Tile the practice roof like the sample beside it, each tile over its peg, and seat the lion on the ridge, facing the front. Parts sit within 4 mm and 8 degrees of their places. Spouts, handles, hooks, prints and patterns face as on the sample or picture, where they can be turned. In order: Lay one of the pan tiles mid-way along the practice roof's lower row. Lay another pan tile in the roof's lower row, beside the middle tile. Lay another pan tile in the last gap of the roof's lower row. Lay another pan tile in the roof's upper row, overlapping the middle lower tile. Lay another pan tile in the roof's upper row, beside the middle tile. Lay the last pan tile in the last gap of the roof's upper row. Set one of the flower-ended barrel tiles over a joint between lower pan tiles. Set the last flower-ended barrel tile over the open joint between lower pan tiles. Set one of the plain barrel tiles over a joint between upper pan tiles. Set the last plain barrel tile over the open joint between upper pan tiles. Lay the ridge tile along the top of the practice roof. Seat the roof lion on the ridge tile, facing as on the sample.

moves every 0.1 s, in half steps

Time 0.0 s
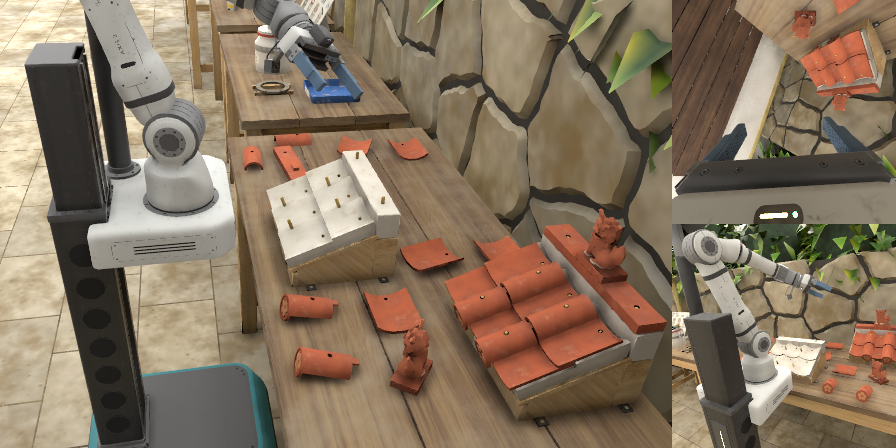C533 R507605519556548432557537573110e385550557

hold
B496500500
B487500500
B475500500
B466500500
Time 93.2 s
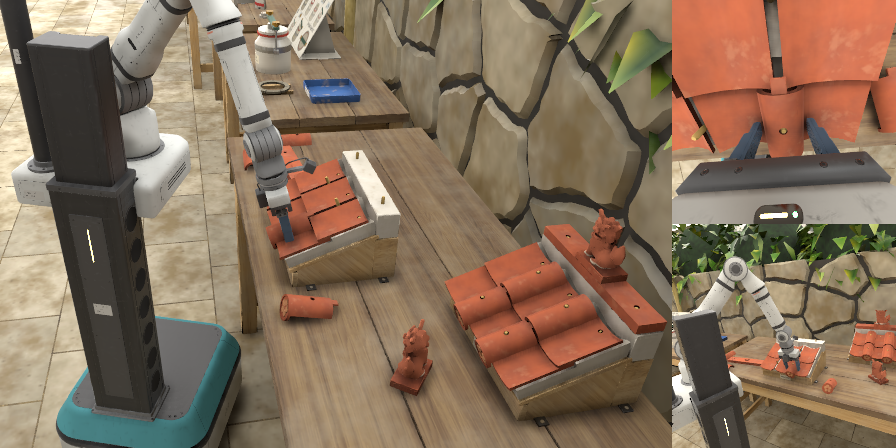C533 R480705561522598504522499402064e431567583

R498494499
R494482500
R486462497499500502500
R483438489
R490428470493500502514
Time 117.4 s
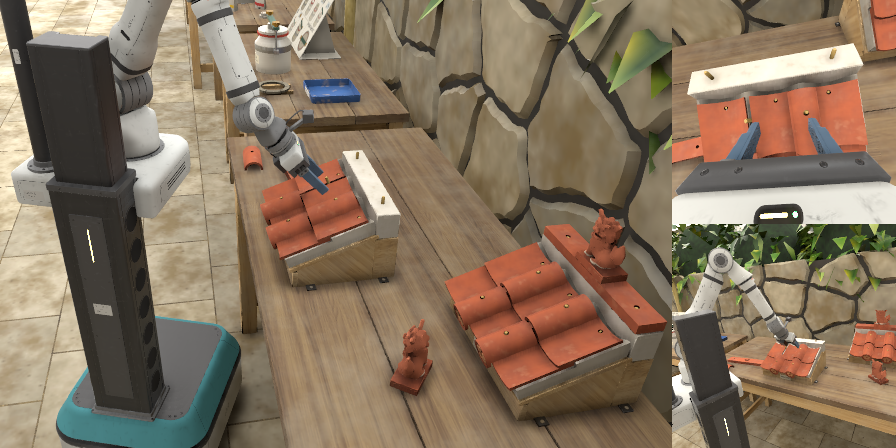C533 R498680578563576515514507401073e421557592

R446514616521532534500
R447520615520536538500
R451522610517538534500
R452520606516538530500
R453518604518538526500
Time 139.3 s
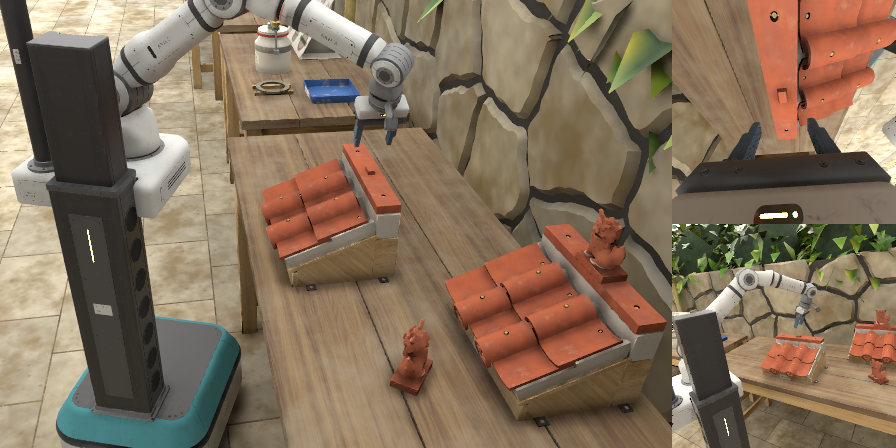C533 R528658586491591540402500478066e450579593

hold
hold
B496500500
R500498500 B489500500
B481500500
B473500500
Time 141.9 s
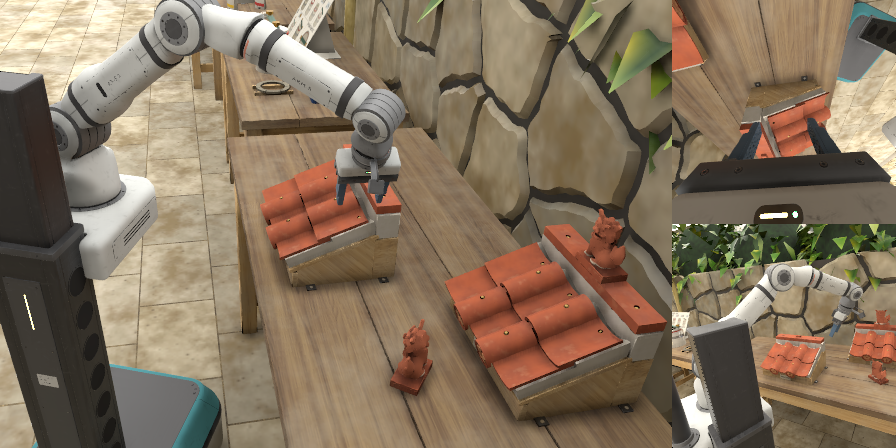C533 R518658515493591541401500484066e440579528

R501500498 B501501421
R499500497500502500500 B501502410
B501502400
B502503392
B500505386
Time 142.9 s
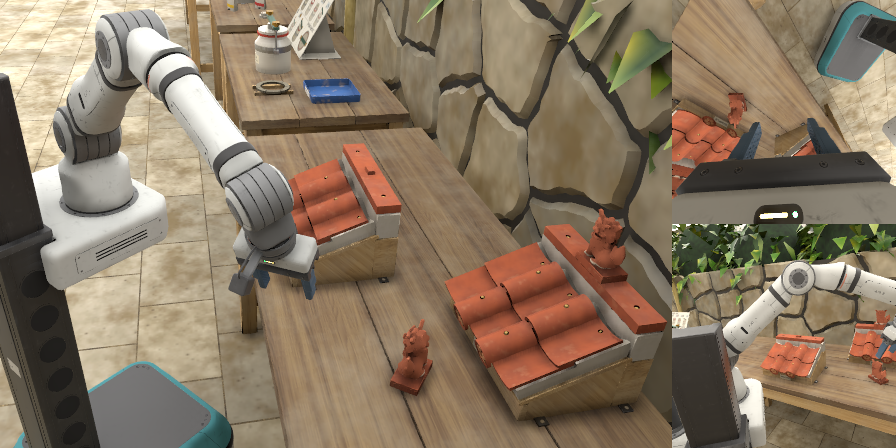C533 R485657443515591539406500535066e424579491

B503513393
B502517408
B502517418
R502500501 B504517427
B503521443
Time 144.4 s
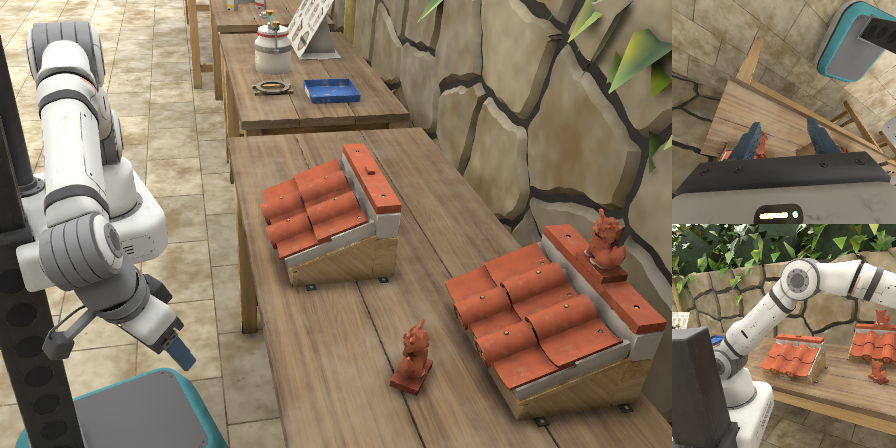C533 R451658409525591533421500561066e407579474

hold
R513502510500500500512 B500500500
R530506518
R551512529496500500500
R571520538489498500500
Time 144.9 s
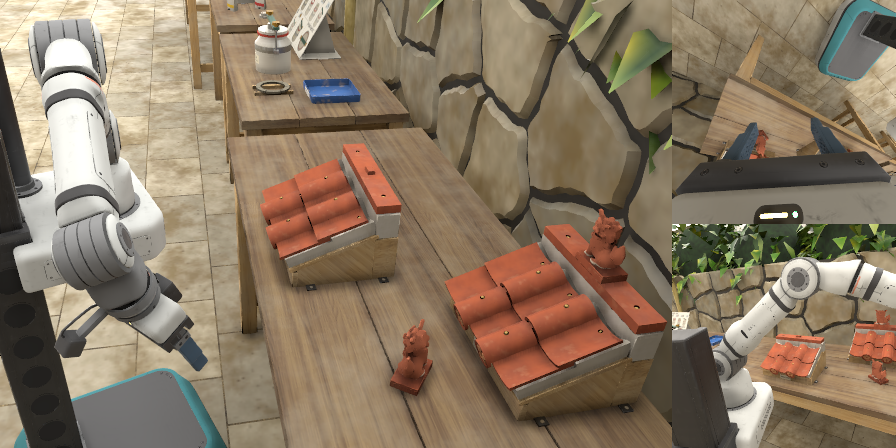C533 R456659412525591532421501561078e409578476

R581528545474500501500
R578530537459502501500
R573526533449502499500
R572522530445502498500
R571520528444504495500
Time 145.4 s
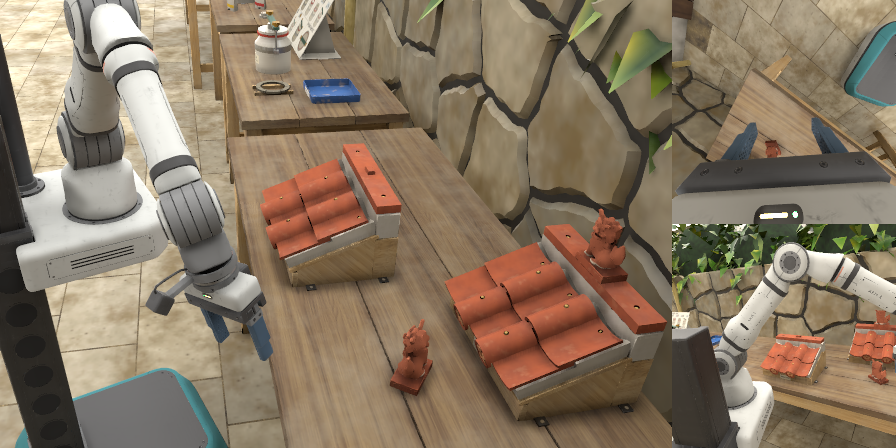C533 R474666421525597503421518559078e417567492

R576518530447504492500
R591520542459500490500
R604522553471496491500
R609526562487494490500
R610526564501492492500
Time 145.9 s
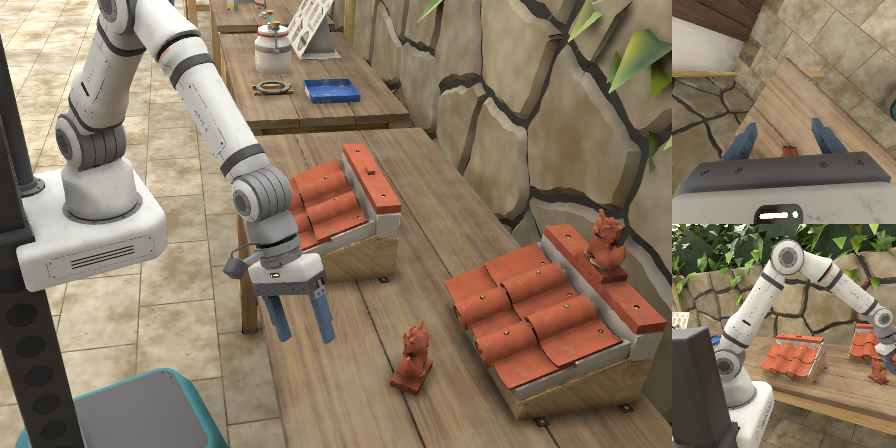C533 R499672434532589469424544547078e427565504

R609528568520492497500
R604528570535490503500
R593528569548486508500
R582526564556486511500
R572526558558486512500
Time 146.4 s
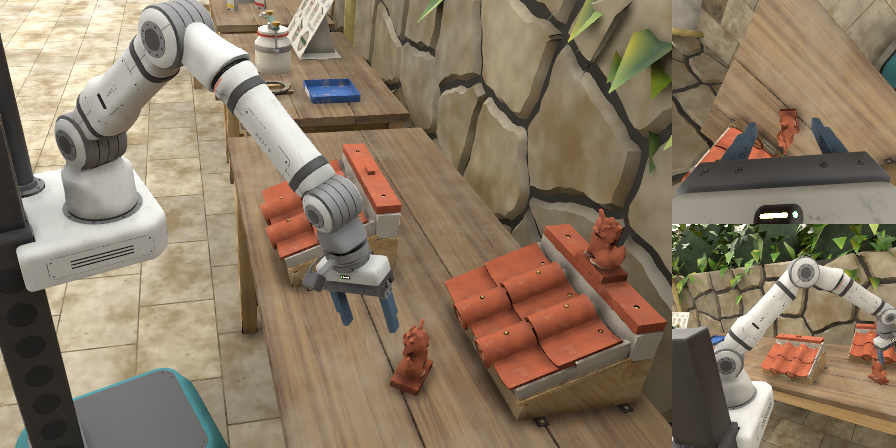C533 R524679451530595501418525551078e442579500

R566526556553486512500
R565530553543488510500
R564536551531492508500
R556544543519494505500
R545544533
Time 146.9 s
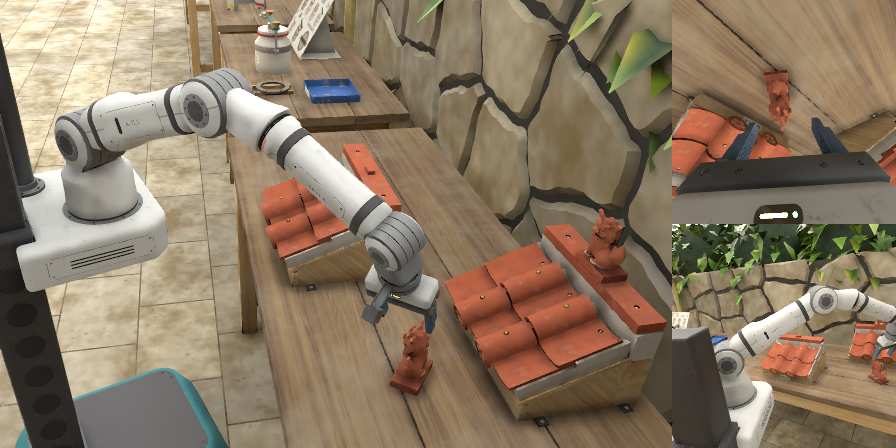C533 R541688465519592535412501548078e457604494

R529538520
R513528510
R503516503
hold
R500498500500500500500
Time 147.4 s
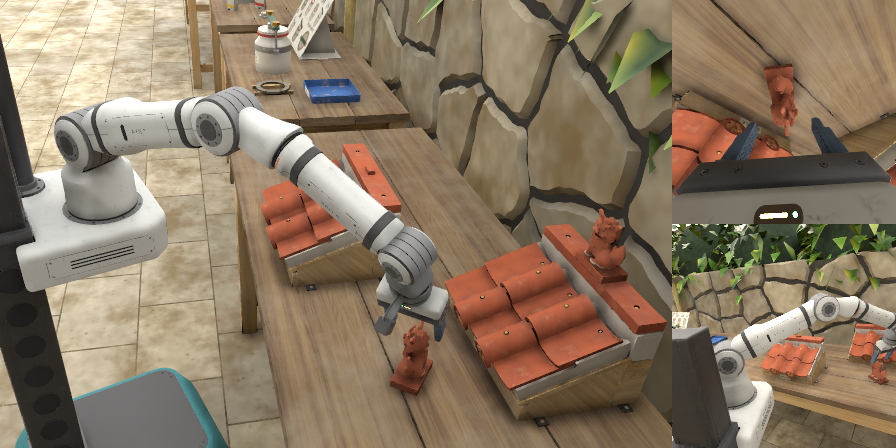C533 R545694467519591536412500547078e460610495

hold
R500500500
hold
hold
R499518502500496500500
R499538504500492500500
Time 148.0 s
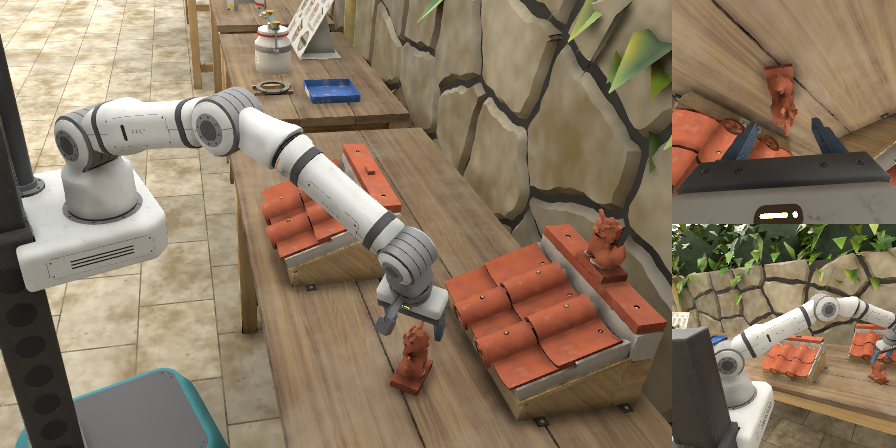C533 R545695468519591536412500547078e461610494

R500552506
R502552507
R502544507
R502534505
R503518503
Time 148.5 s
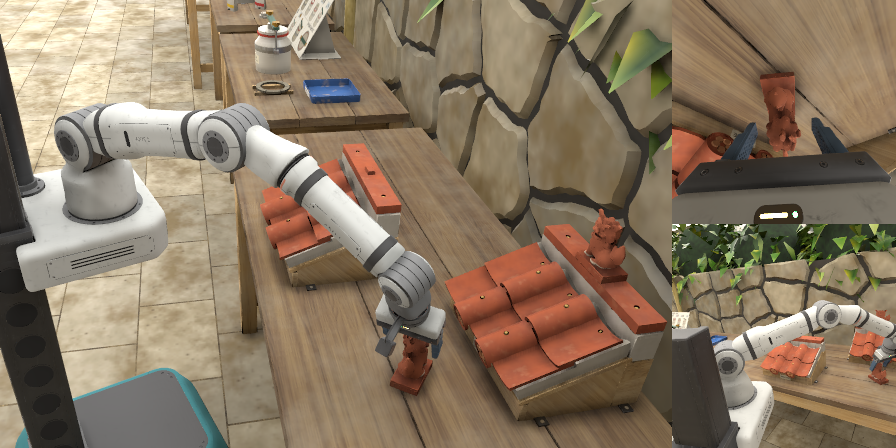C533 R545707469518591536410500544078e463617494

R501510503
hold
hold
R498498499500500500461
hold
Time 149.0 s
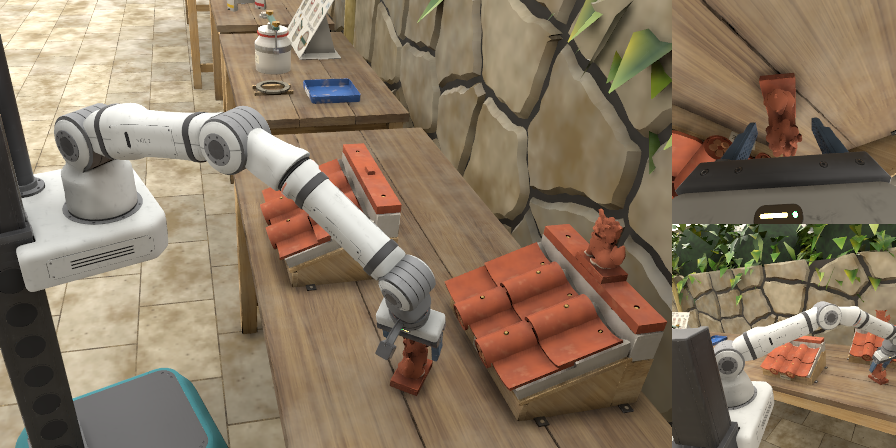C533 R545708469518591536410500544078e463618494

hold
hold
hold
hold
hold
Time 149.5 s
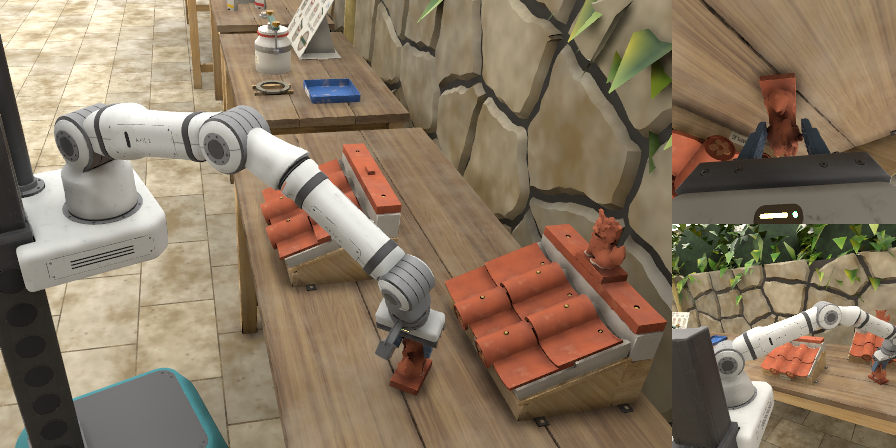C533 R545708469518591536410500544048e463618494

hold
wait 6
R500482500
R498464506
R496438522500498500500
R493422545500494500500
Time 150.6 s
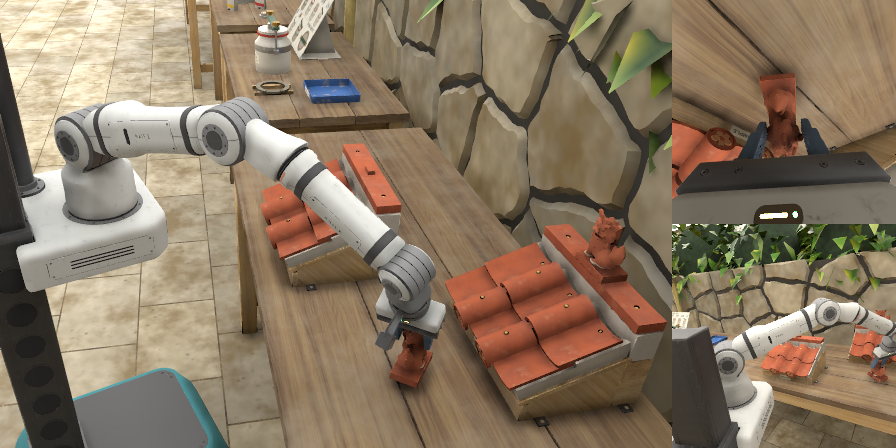C533 R545704470518591536410500544048e462612495

R490410571500490500500
R486410591500484500500
R483414603502480501500
R484418607502480501500
R484418607502480501500
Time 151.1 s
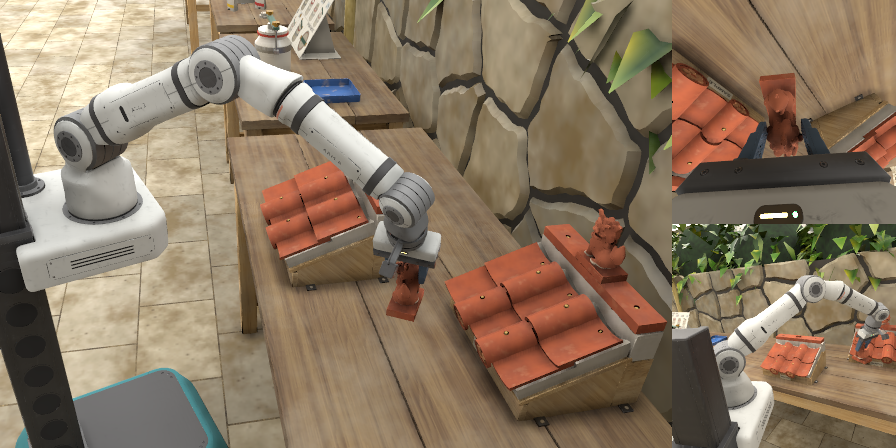C533 R541680494513591539405500532048e458590509

R484418607500478500500
R482418607500478500500
R484420607502478501500
R483420609502480501500
R483422609500480500500
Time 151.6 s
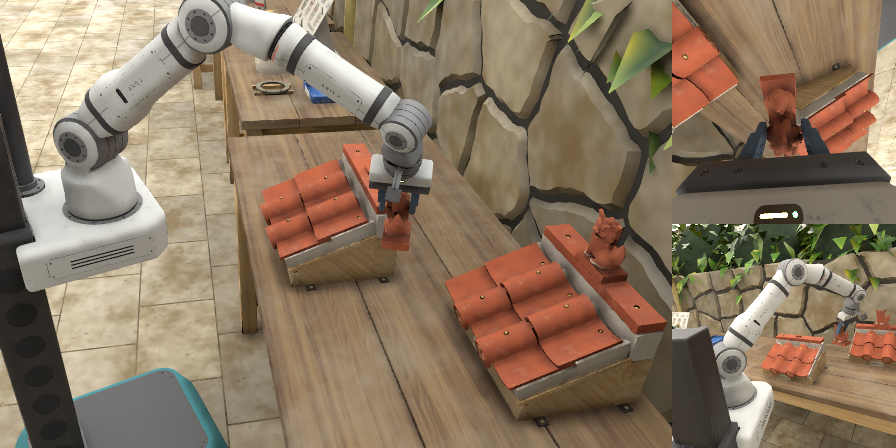C533 R537660521505591540401500513048e451574524

R482426613500478500500
R481432615502478501500
R481444619502480501500
R480456623502480501500
R480472628500478500500
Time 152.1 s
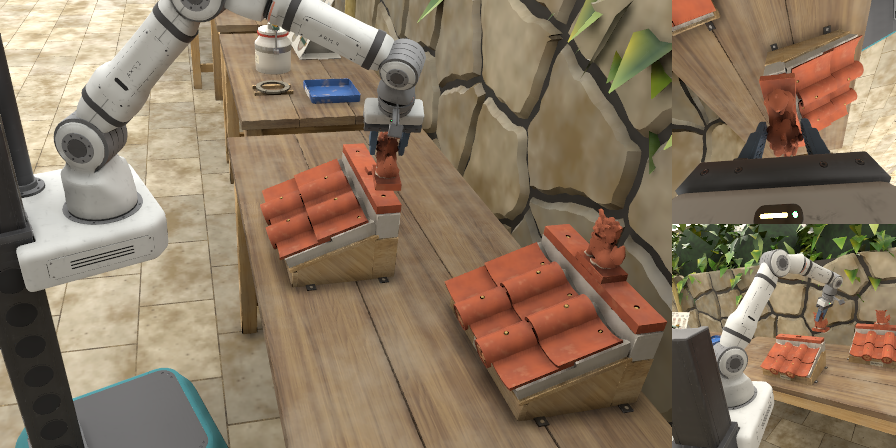C533 R532645551497591541400499495048e445566539

R480488628500478500500
R480508623500482500500
R481522615503484499500
R486536591503490499500
R490544565502494501500
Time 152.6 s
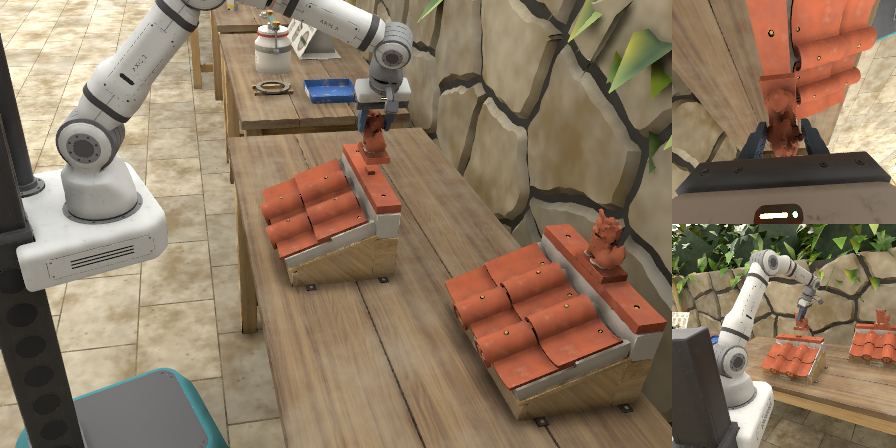C533 R527648581492591540402500480048e444565551

R494540536
R498530516500498500500
R499514504
R498504499
hold
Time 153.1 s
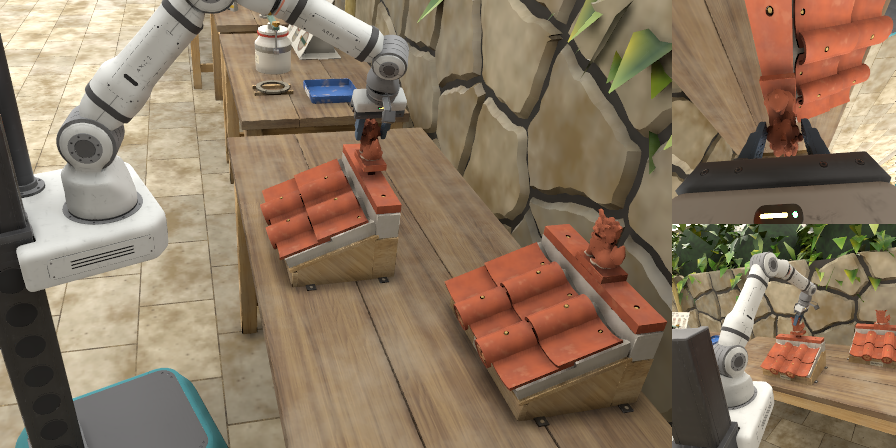C533 R526654586491591540402500478048e446567554

hold
hold
R501504498
R501508496500502500500
R501514496
R501516498
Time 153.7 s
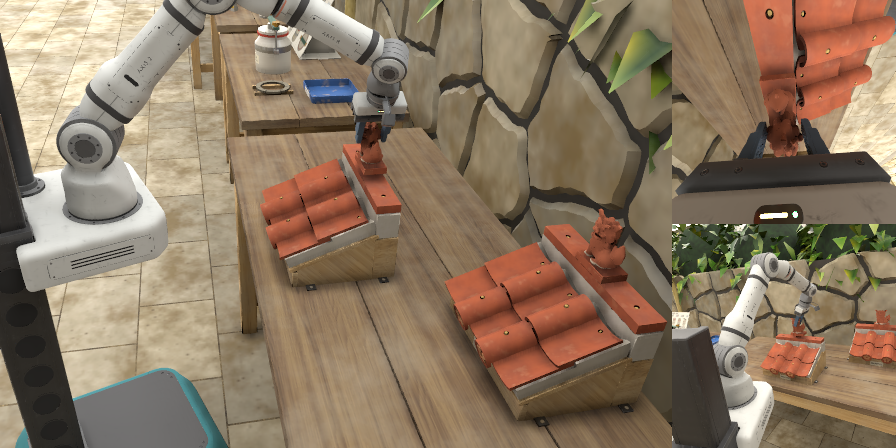C533 R526657586491591540402499479048e447567553

R500516500
R500512500
R500508500
R498508499
R500506500
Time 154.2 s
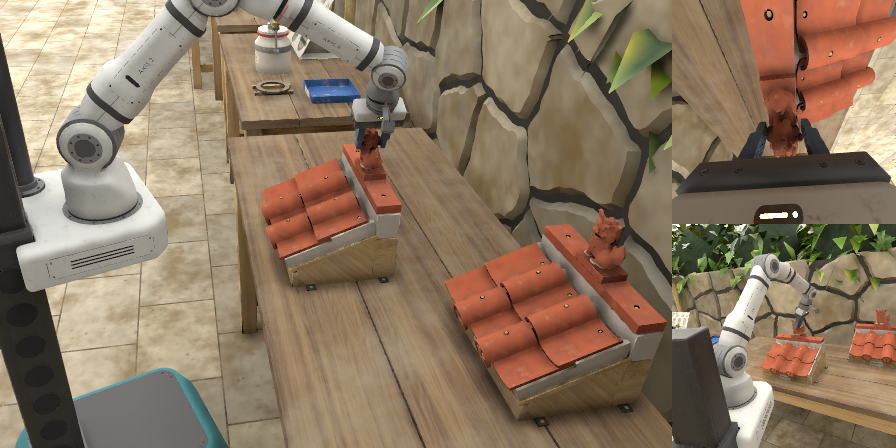C533 R526660586491591540402499479048e448568554

R500504500
hold
hold
R500502500501500498516
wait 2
R500502500
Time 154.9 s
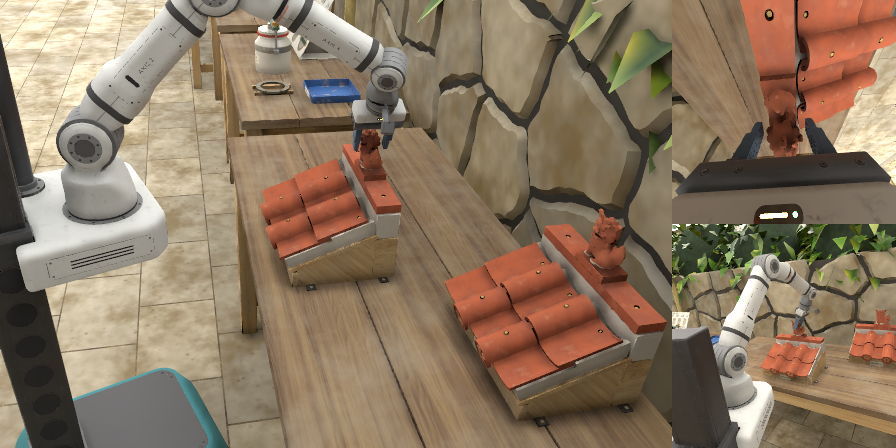C533 R526661586492591540402500479064e448568554

hold
hold
R500492500
R500476500
R498456499
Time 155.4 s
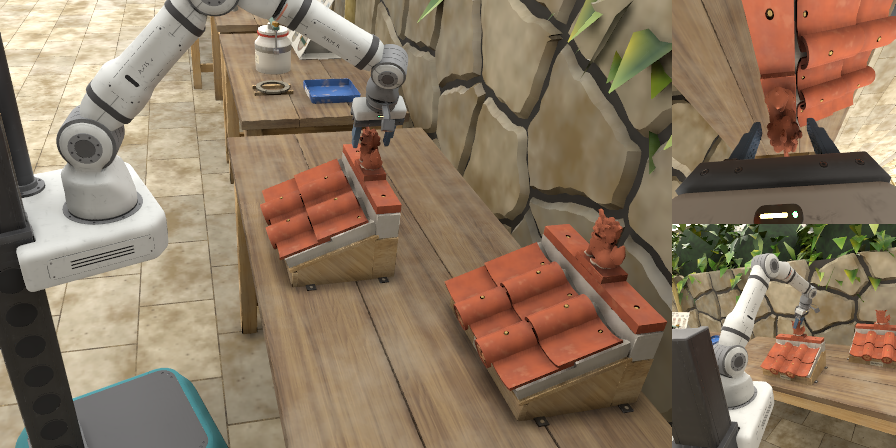C533 R526658586492591540402500479064e447568553

R498438499
R493430497497500497526
R485428494492502488500
R472436489486504480500
R458450486484504475500
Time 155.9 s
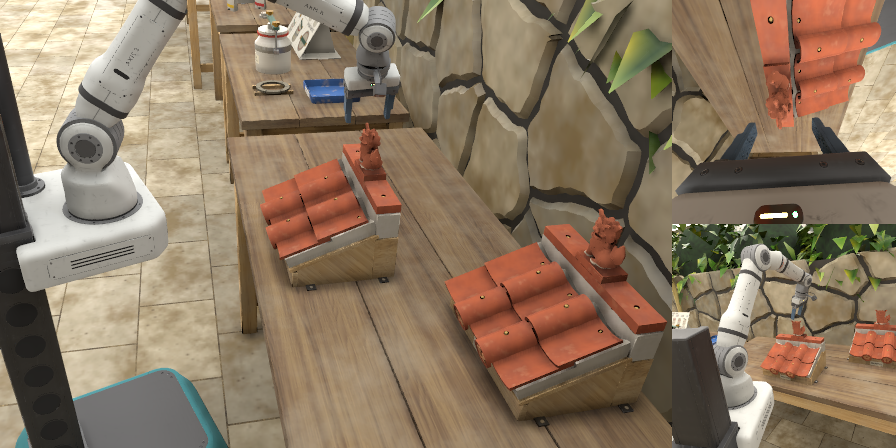C533 R522641584502594534402509480084e436559553

R457466483483504476500
R463476485486504480500
R469484490491502486500
R475490492495502492500
R485494494
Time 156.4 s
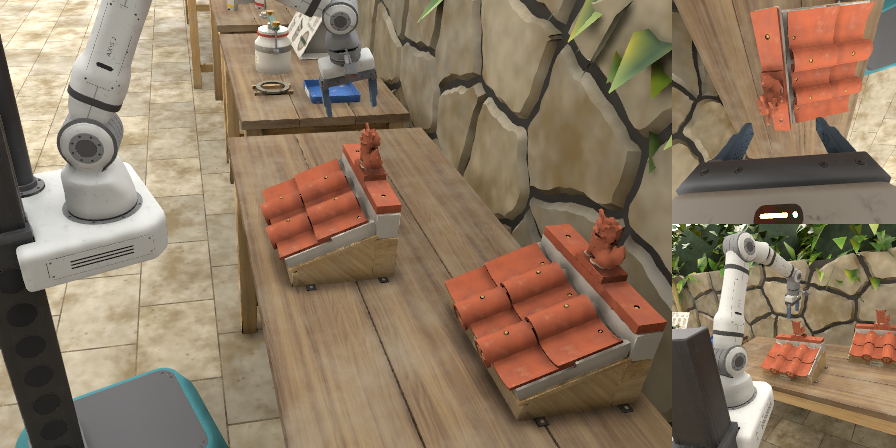C533 R514637581516595525404521482090e419550553

hold
R500500500500500500500
R500500500
hold
hold
